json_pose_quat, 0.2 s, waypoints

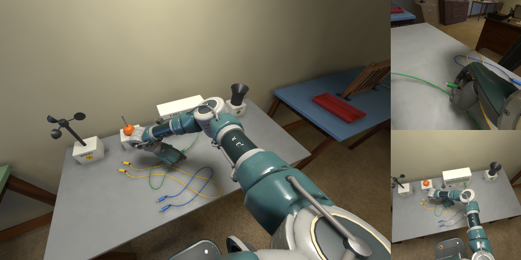R 506 -123 36, 24 -45 -86, -89 -47 0, 2, tips 18 33 107, 19 54 110, 6 45 62, -10 43 56, -22 41 51. Base. Head -24 48. Camera 127 -33 646, 61 -27 -74, -41 -91 0
{"arm": {"position": [0.506, -0.123, 0.036], "rotation": [0.136, 0.825, -0.499, 0.227], "gripper": 0.002, "thumb": [0.018, 0.033, 0.107], "index": [0.019, 0.054, 0.110], "middle": [0.006, 0.045, 0.062], "ring": [-0.010, 0.043, 0.056], "little": [-0.022, 0.041, 0.051]}, "base": [0.000, 0.000, 0.000], "head": [-0.418, 0.835]}

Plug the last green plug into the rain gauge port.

{"arm": {"position": [0.511, -0.170, 0.039], "rotation": [0.123, 0.850, -0.455, 0.234], "gripper": 0.000, "thumb": [0.019, 0.041, 0.102], "index": [0.021, 0.042, 0.102], "middle": [0.006, 0.044, 0.063], "ring": [-0.010, 0.042, 0.056], "little": [-0.021, 0.041, 0.052]}}
